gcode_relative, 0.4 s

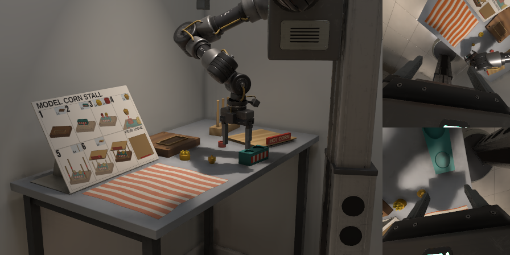R 227 -184 88, 0 0 -100, -84 54 0, 84. L 312 57 545, 0 0 -100, 0 -100 0, 110. Base. Camera 144 1375 519, 15 -96 -23, -99 -15 0

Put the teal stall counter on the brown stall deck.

T1 G91 G1 X-13.5 Y-17.3 Z2.8
